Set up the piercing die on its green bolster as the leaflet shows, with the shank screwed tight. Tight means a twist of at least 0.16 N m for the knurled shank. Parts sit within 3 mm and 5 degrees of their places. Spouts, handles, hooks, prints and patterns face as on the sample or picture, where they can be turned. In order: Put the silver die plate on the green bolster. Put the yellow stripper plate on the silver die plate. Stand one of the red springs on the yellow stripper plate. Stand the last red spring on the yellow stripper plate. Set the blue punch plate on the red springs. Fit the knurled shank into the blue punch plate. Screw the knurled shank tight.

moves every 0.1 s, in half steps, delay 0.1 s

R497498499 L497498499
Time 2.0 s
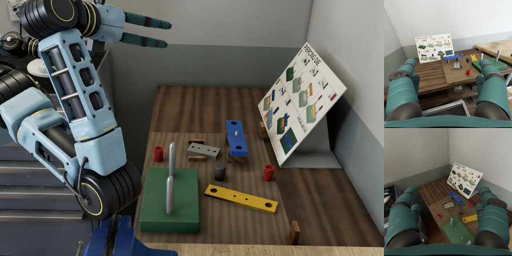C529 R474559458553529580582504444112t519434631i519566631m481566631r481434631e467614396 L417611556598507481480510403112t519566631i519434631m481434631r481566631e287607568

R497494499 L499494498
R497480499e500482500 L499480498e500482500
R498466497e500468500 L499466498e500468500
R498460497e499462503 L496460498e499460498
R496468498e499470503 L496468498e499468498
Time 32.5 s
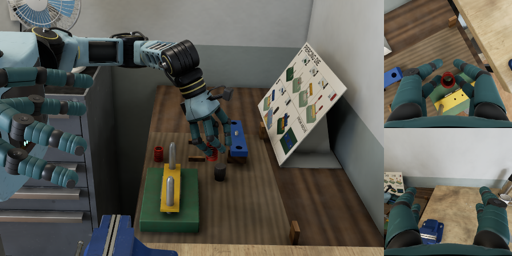C529 R472552342594529517517504401112t519434631i519566631m481566631r481434631e423607305 L517627456543588478453501412018t519517631i519483631m481481632r481520632e460598534

L399504428
L415510442m500511496r500488496
L438512458m500512496
L459508475
Lm500513496r500487496
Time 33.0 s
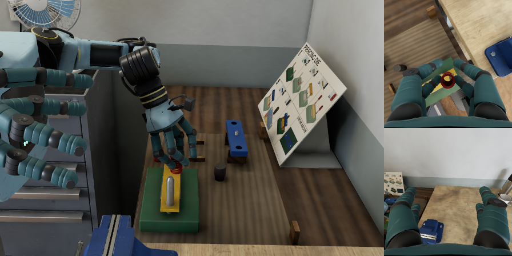C529 R472552342594529517517504401112t519434631i519566631m481566631r481434631e423607305 L498627441542588478453501412018t519517631i519483631m481481631r481519631e466600527

L491502497
hold
Lm500514496
Lr500486495
Lm500515495
L498506504r500485495
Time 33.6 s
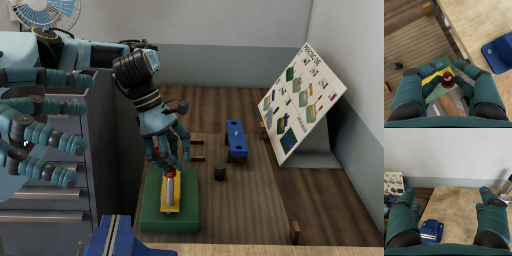C529 R472552342594529517517504402112t519434631i519566631m481566631r481434631e423607305 L495628440542588478452501412018t519517631i519483631m481481632r481519632e467600525

L499514506498500501500
L499522506m500516495
L498526504r500484495
L499528503r500484494
L498532501m500517494r500483494
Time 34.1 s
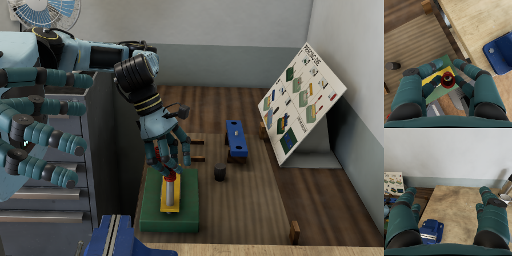C529 R472552342594529517517504402112t519434631i519566631m481566631r481434631e423607305 L495632440541588478452500412018t519517631i519483631m481481632r481519632e465602526

L498544501
L498556501
L497564502r500482493
L497562502m500518493
L497550502
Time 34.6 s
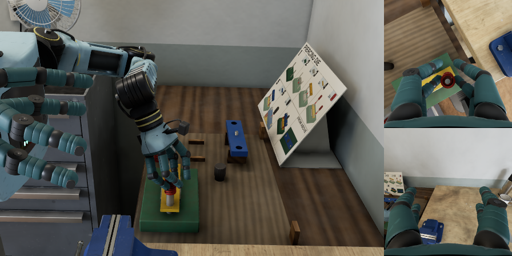C529 R472552342594529517517504402112t519434631i519566631m481566631r481434631e423607305 L495642440541588478452500412018t519517631i519483631m481481632r481519632e463606527

L498534501t500506500i500494500m500512494r500488494
L498520501t500510500i500490500m500507495r500493495
L498512501m500506495r500494495
Lm500504496r500495496
Lm500503497r500497497
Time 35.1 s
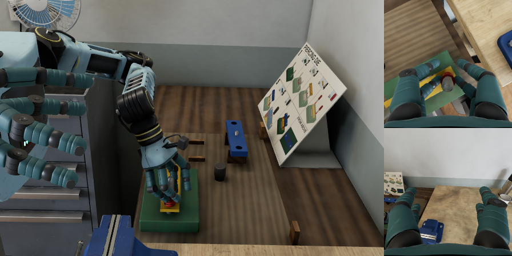C529 R472552342594529517517504402112t519434631i519566631m481566631r481434631e423607305 L495650440541588477452500412034t519525631i519476631m481481630r481520630e461609528

Lm500502499r500498499
Lm500501500r500499500
Lm500500501r500501500
Lm500499501r500502501
L498492501m500498501r500503501
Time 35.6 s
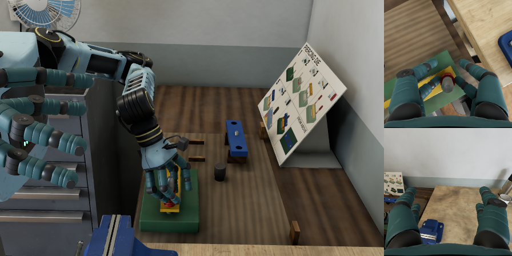C529 R472552342594529517517504402112t519434631i519566631m481566631r481434631e423607305 L495650440541588477452500412038t519527631i519473631m481479629r481521629e461609528

L497482502m500496501r500504502
L497460502m500495501r500505502
L498432501
L499410510m500497501
L499396527501498502500
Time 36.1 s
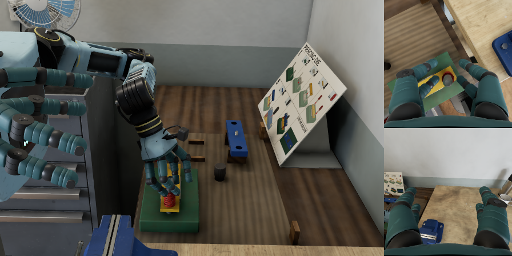C529 R472552342594529517517504402112t519434631i519566631m481566631r481434631e423607305 L495642440541588477452500412038t519527631i519473631m481474630r481526631e462607528

L501406555502494503500r500501500
L500428587503490508500
L502454610505486511500
L502470624506486513500
L498486629506484513500
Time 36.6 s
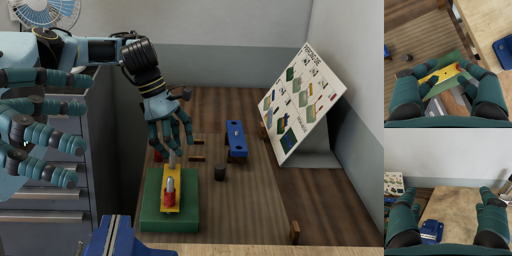C529 R472552342594529517517504402112t519434631i519566631m481566631r481434631e423607305 L496626455539590481458499409038t519527631i519473631m481473631r481527631e458598536

L493502630506484513500
L487520627506484513500
L479536623507484514500
L474550616507484514500
L471562607506484513500
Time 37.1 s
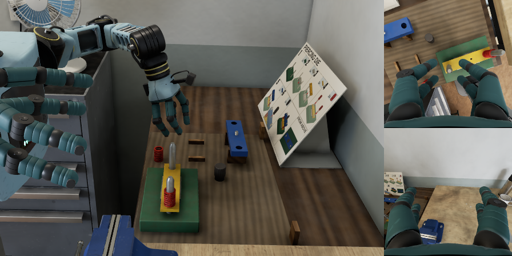C529 R472552342594529517517504402112t519434631i519566631m481566631r481434631e423607305 L493629483531594489468499405038t519527631i519473631m481473631r481527631e437591551

L467570602505484514500
L466572600505486514500
L468572592503486512500
L472572579504488509500
L479564558504492507500
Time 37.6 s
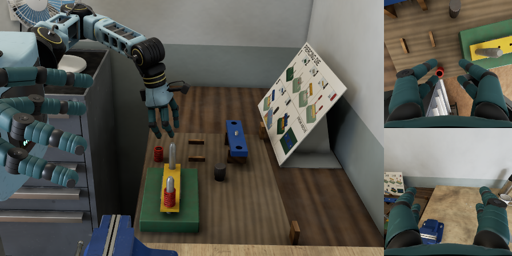C529 R472552342594529517517504402112t519434631i519566631m481566631r481434631e423607305 L486644504523597494479499402038t519527631i519473631m481473631r481527631e416584556

L486552533502496503500
L492534513501498502500
hold
hold
L498500501
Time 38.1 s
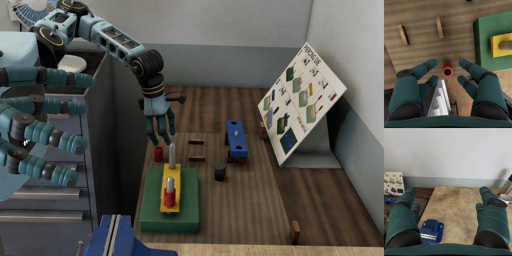C529 R472552342594529517517504402112t519434631i519566631m481566631r481434631e423607305 L484653510520598496482500402038t519527631i519473631m481473631r481527631e412581556

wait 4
L499500498
hold
hold
hold
L498510501
L498526501
L498546501
L497556499
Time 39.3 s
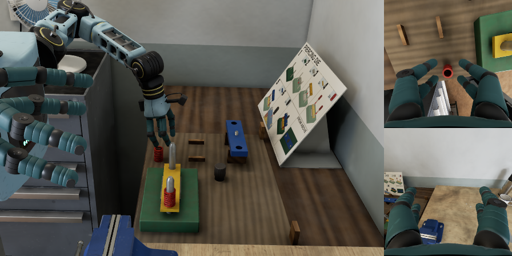C529 R472552342594529517517504401112t519434631i519566631m481566631r481434631e423607305 L484655510520598496482500402038t519527631i519473631m481473631r481527631e413582556

L497552499502500499500
L497540499t500495500i500505500m500505500r500495500
L497526499
Lt500495500i500505500m500505500r500495500
L498504501t500495500i500505500m500505500r500495500
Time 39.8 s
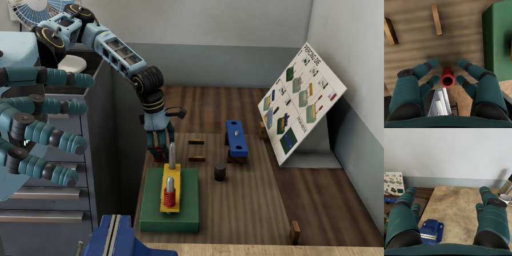C529 R472552342594529517517504401112t519434631i519566631m481566631r481434631e423607305 L484665510520598497482500402030t519523631i519477631m481477631r481523631e416585556

Lt500495500i500505500m500505500r500495500
L498500501t500499500i500501500m500501500r500499500
Lt500495498i500509497m500510497r500490497
Lt500488495i500520492m500521491r500479491
Lt500483492i500527487m500529486r500471486
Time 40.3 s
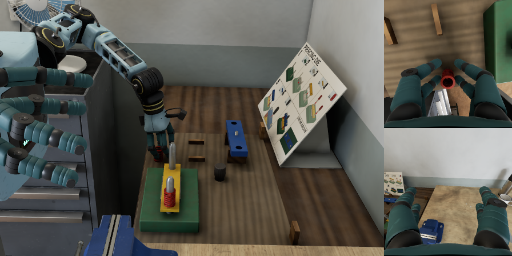C529 R472552342594529517517504401112t519434631i519566631m481566631r481434631e423607305 L484666510521598497482500402021t519519631i519481631m481479631r481521631e416585556

Lt500487494i500520490
Lt500495498i500508496m500524489r500476489
L497492499t500509505i500486507m500502501r500498501
L499482498t500510505i500486506
L502462492t500508504m500503501r500497501
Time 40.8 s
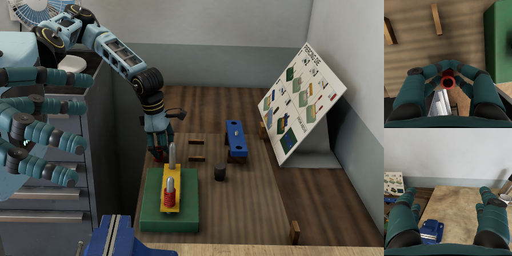C529 R472552342594529517517504401112t519434631i519566631m481566631r481434631e423607305 L484666510521598497482500402000t519509627i519496626m481481631r481519631e416585556

L507438478t500503501r500495500
L511416463m500505499r500494499
L516402448m500506499
L520396436m500507498r500493498
L524396431e570524489
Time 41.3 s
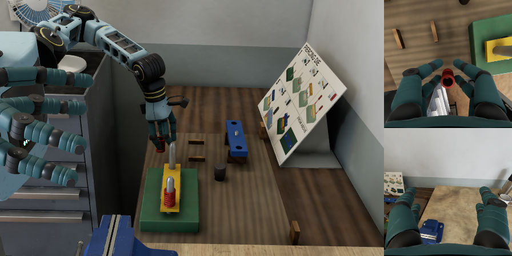C529 R472552342594529517517504401112t519434631i519566631m481566631r481434631e423607305 L486652505521598497482500402017t519517631i519483631m481480632r481520633e418585555

L526400424m500508497r500492497e587524482
L529406418e604524471
L530420412m500508497r500492497
L528438413m500509497r500491496
L522464429
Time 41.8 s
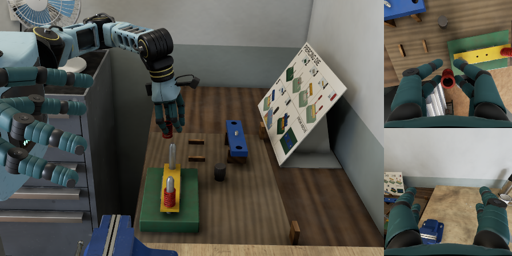C529 R472552342594529517517504401112t519434631i519566631m481566631r481434631e423607305 L493630486520598497482501402018t519517631i519483631m481480632r481520632e442592548

L514494457m500510497r500490496
L504512481
Lm500511497r500489497
hold
Lm500511496
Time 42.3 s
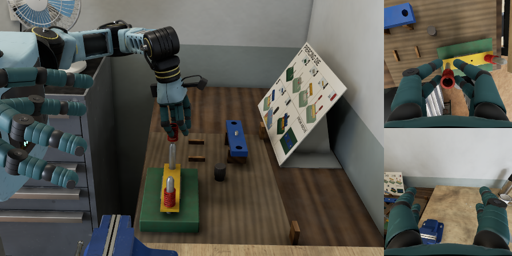C529 R472552342594529517517504401112t519434631i519566631m481566631r481434631e423607305 L496629479520598497482501402018t519517631i519483631m481480632r481519631e448593545

Lm500512496r500488496
hold
L498500501r500487496
L498508501m500513495
L497516502497500499500r500486496
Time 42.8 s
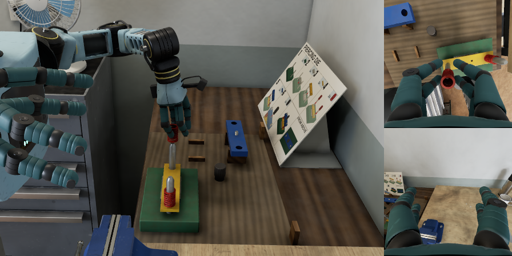C529 R472552342594529517517504402112t519434631i519566631m481566631r481434631e423607305 L496629479521598497482501402018t519517631i519483631m481481632r481519631e448594545

L497522502m500514495
L497522502r500485495
L498524501m500514495
L498524501r500484495
L498528501m500515495
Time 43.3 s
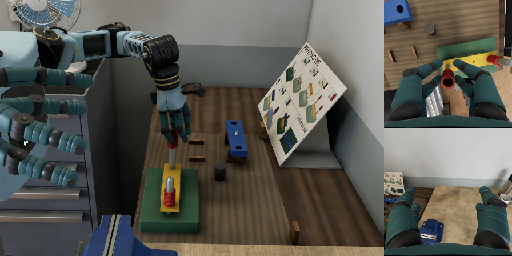C529 R472552342594529517517504402112t519434631i519566631m481566631r481434631e423607305 L496634479521598496482499402018t519517631i519483631m481481631r481520632e446595546

L498536501r500483495
L497548499r500483494
L498556501
L497558502m500516494r500482493
L497552502
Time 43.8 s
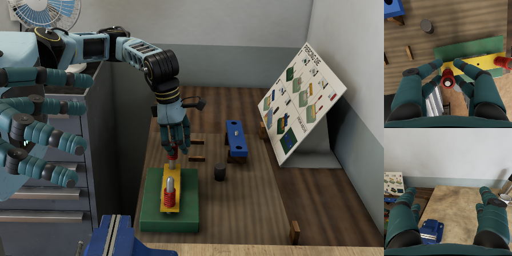C529 R472552342594529517517504402112t519434631i519566631m481566631r481434631e423607305 L496644479521598496482499402018t519517631i519483631m481481632r481519632e445597546

L497540499m500517494
L497528499t500506500i500494500m500511495r500488494
L498516501t500510500i500490500m500506495r500493495
L498510501m500505495r500494495
Lm500504496r500496496
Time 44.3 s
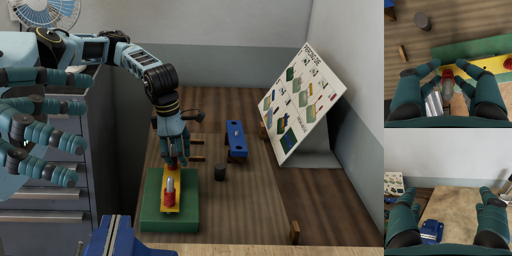C529 R472552342594529517517504401112t519434631i519566631m481566631r481434631e423607305 L496651479521598496482499402030t519523631i519477631m481480630r481519630e444600546

Lm500503498r500497497
Lm500501499r500499498
Lm500501500r500500499
Lm500499500r500501500
Lm500498501r500502501
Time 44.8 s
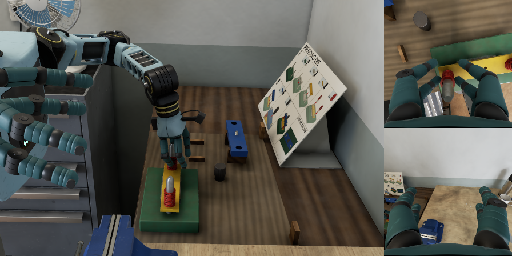C529 R472552342594529517517504402112t519434631i519566631m481566631r481434631e423607305 L496652479521598496482499402037t519527631i519473631m481479629r481521628e444600546

L498494501m500497501r500503502
L498482501m500496502r500504502
L498460501m500496502r500504502
L497434502m500496501r500504501
L503414508500496500500
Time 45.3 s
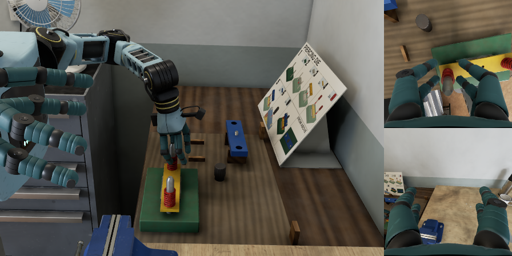C529 R472552342594529517517504401112t519434631i519566631m481566631r481434631e423607305 L496646479521598495482499402037t519527631i519473631m481475631r481525631e444599546

L514410517501488502500
L527428530501470504500t500511500i500489500m500488500r500512500
L545460545500448507500
L555492557501430509500
L564514566499420510500i500495500
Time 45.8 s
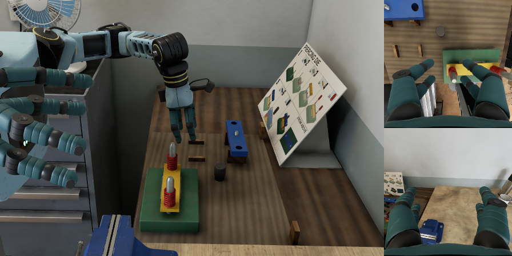C529 R472552342594529517517504401112t519434631i519566631m481566631r481434631e423607305 L501633485518598500503499400054t519536631i519465631m481465631r481535631e447595545

L568524572498416508500
L569528574498414508500
L570530576496414508500
L570530576496416508500
L570530576494416506500
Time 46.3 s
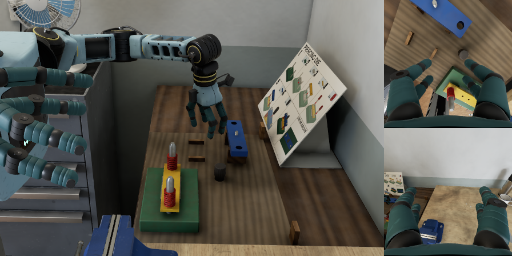C529 R472552342594529517517504401112t519434631i519566631m481566631r481434631e423607305 L516638500508600506561500421059t519538631i519462631m481462631r481538631e451597542

L570528576493416504500
L569528574492416503500
L568528572494418502500
L562526567496426501500
L551522557496438501500
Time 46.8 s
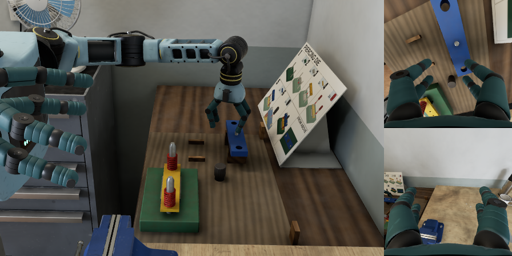C529 R472552342594529517517504401112t519434631i519566631m481566631r481434631e423607305 L531644516500600503596500471059t519538631i519462631m481462631r481538631e457598537

L537516545497452499500
L526510531498466497500
L515506519499480498500
hold
hold
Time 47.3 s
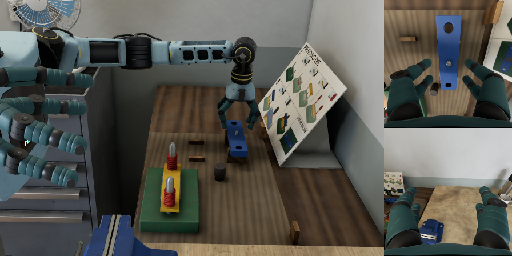C529 R472552342594529517517504401112t519434631i519566631m481566631r481434631e423607305 L538647524499600500600501500059t519538631i519462631m481462631r481538631e462598531

hold
hold
L497512499501500497500
L496528501
L496546501
L498556501
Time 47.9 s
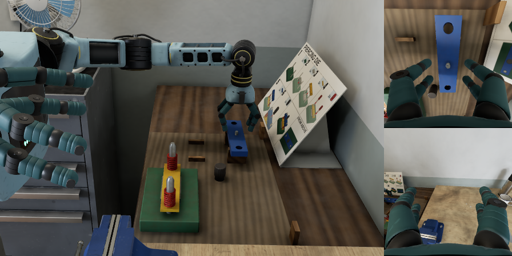C529 R472552342594529517517504402112t519434631i519566631m481566631r481434631e423607305 L538650524500600500600500501059t519538631i519462631m481462631r481538631e462599531

L498552501
L497542499502498499500t500495500i500505500m500505500r500495500
L497524499
L497514499t500495500i500505500m500505500
Lt500495500i500505500m500505500r500495500
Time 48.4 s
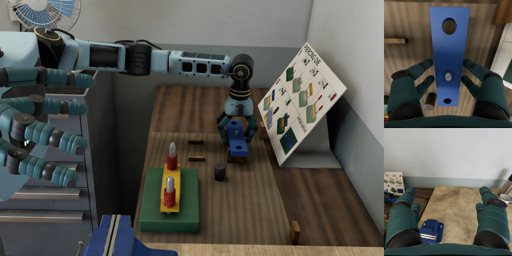C529 R472552342594529517517504401112t519434631i519566631m481566631r481434631e423607305 L538659524501600501600499502052t519534631i519466631m481465631r481535631e462603531

Lt500495500i500505500m500505500r500495500
Lt500495500i500505500m500505500
Lt500501500i500505500m500505500r500495500
Lt500495499i500507499m500507499r500494499
Lt500484496i500523494m500522494r500478494
L498492501t500474491i500536486m500535486r500464486
L498482501t500472490i500539482m500539483r500460483
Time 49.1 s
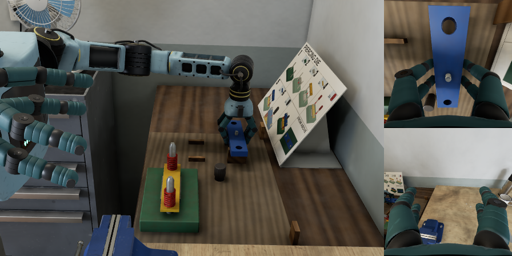C529 R472552342594529517517504401112t519434631i519566631m481566631r481434631e423607305 L538660524501600501600499502042t519529631i519471631m481471631r481529631e462603531

L497460499i500539482
L494432499m500539482r500462483
L481414479
L459408450
L440420422
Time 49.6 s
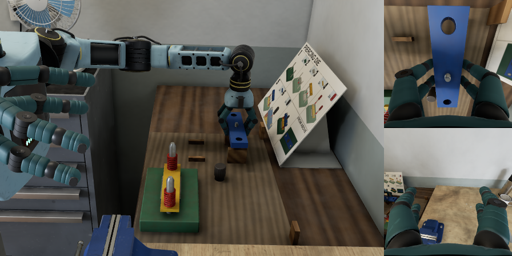C529 R472552343594529517517504401112t519434631i519566631m481566631r481434631e423607305 L537651523501600501600499502041t519528630i519471631m481471631r481528631e461600532

L427434407
L422448398
L421452397
L420456395
L418458396
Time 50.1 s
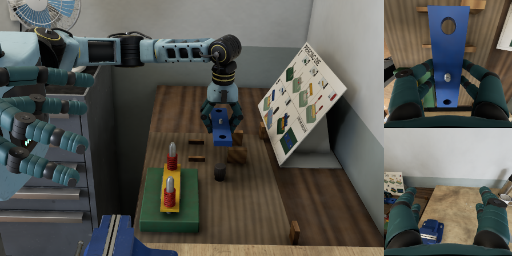C529 R472552343594529517517504401112t519434631i519566631m481566631r481434631e423607305 L523639502501600501600498502041t519528630i519471631m481471631r481528631e456599538

L418462396e508492494
L417468394e515486490
L417476392e522480485
L417484392e525480483
L421492397e529488475
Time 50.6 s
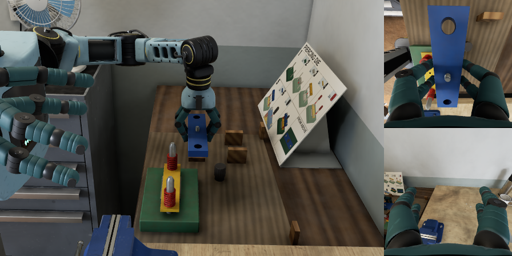C529 R472552342594529517517504401112t519434631i519566631m481566631r481434631e423607305 L506634480502600501600498502041t519528630i519471631m481471631r481528631e457598537

L425498403e531490472
L436500420e530488470
L453500440e523492477
L471498464e514496486
L484496484e507498493
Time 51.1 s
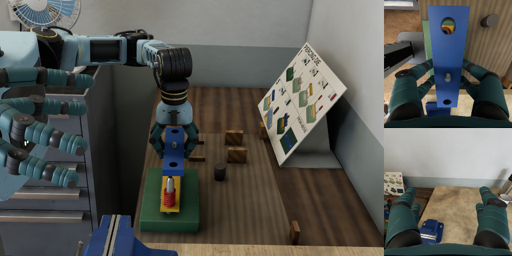C529 R472552342594529517517504401112t519434631i519566631m481566631r481434631e423607305 L493635462501600501600499502041t519528630i519471631m481471631r481528631e463595531

Le503496498
L494492499
hold
hold
hold
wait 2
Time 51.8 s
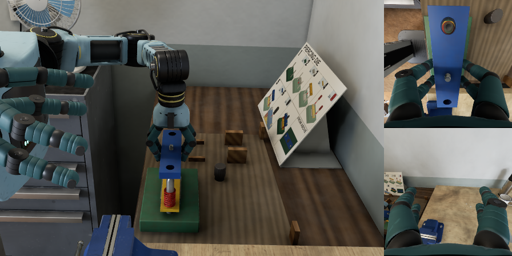C529 R472552342594529517517504401112t519434631i519566631m481566631r481434631e423607305 L492635461501600501600499502041t519528630i519471631m481471631r481528631e464595530

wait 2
L497500502499500498500
L497508502498500497500
L497514502
L497516502
L497518502
L496520501
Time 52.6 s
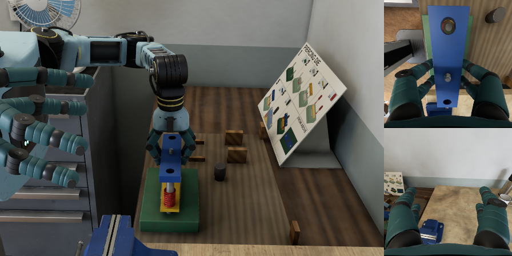C529 R472552342594529517517504402112t519434631i519566631m481566631r481434631e423607305 L492639461502600500600498502041t519528630i519471631m481471631r481528631e463596531

L497522499
L496524501
L496524501
L496526501t500480494i500531488m500531488r500470489
L497518502t500493499i500511498m500511498r500489498
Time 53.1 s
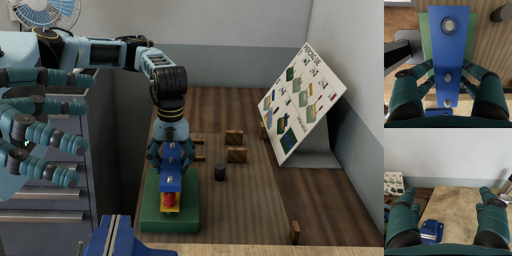C529 R472552342594529517517504401112t519434631i519566631m481566631r481434631e423607305 L492645461502600500600498502041t519528630i519471631m481471631r481528631e462599531

L497508502t500501500i500499500m500499500r500501500
Lt500503500i500497500m500497500r500503500
L498506501t500504500i500495500m500495500r500504500
Lt500508500i500491500m500491500r500508500
Li500493500m500493500
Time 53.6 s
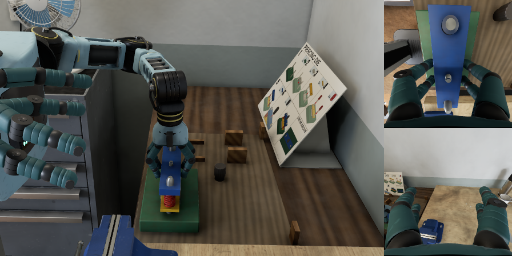C529 R472553342594529517517504402112t519434631i519566631m481566631r481434631e423607305 L492648461502600500600498502048t519532631i519468631m481468631r481532631e462600531

Lt500504500m500496500r500505500
Li500499500
L498494501
L498484501
L499464503
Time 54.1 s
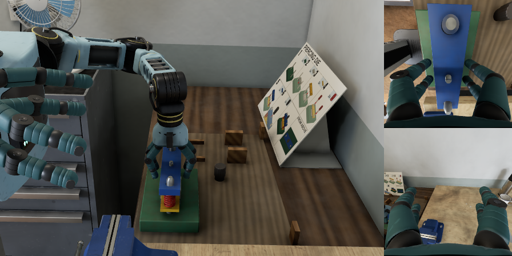C529 R472552342594529517517504402112t519434631i519566631m481566631r481434631e423607305 L492648461502600500600498502060t519538631i519462631m481462631r481538631e462600531

L499438503
L513426515t500488500i500512500m500512500r500488500
L535426534
L561448555499500503500t500488500i500512500m500512500r500488500
L577482568t500496500i500504500m500504500r500496500
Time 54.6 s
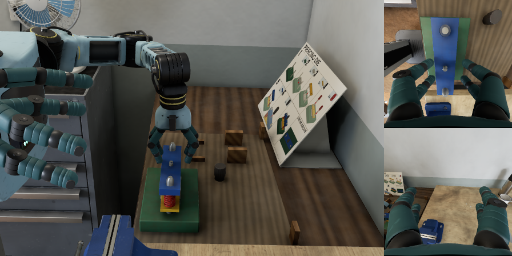C529 R472553342594529517517504402112t519434631i519566631m481566631r481434631e423607305 L494636463502600500600498502045t519530631i519469631m481469631r481531631e463595532

L584518574t500493498i500511497m500511497r500489497
L581544573t500496500i500505500m500504500r500495500
L580558572m500504500
L579564570502500499500t500493498i500511497m500511497r500489497
L572564565t500499501i500500501m500501501r500500501
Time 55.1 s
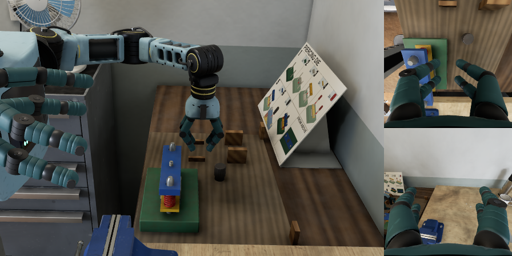C529 R472552342594529517517504402112t519434631i519566631m481566631r481434631e423607305 L513640479500600499600500502027t519522631i519479631m481478630r481521631e460596534

L561566555502500499500t500493498i500512496m500511497r500488496
L544560540502500499500t500503502i500495502m500496502r500504502
L523550523i500496501r500504501
L509534510
hold
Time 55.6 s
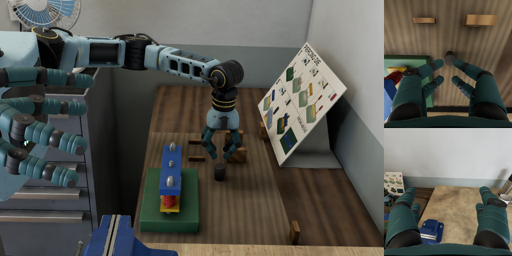C529 R472552342594529517517504401112t519434631i519566631m481566631r481434631e423607305 L524652488499600500600501502021t519519631i519483630m481483630r481517630e461599532

L498506501
Lm500499500
hold
hold
L498512501
L498526501
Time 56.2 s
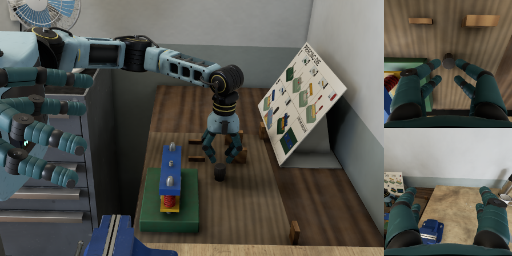C529 R472552342594529517517504401112t519434631i519566631m481566631r481434631e423607305 L524654489500600500600500502025t519521631i519480631m481479631r481521631e461599532

L499546503
L499556503
L498552501
L498540501t500494500i500504500m500505500r500496500
L498524501
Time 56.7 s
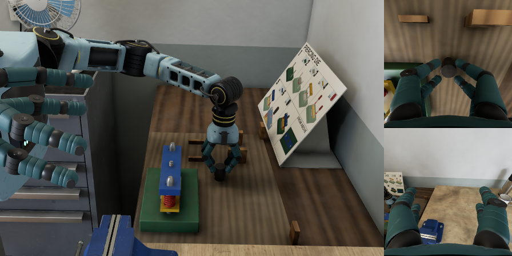C529 R472552342594529517517504402112t519434631i519566631m481566631r481434631e423607305 L524664489499600500600501502025t519521631i519479631m481479631r481521631e461603531

Lt500494500i500504500m500505500r500496500
L497504499t500494500i500504500m500505500r500496500
Lt500494500i500504500m500505500r500496500
Lt500494499i500504500m500505500r500496500
L498500501t500500499i500504500m500502500r500496500
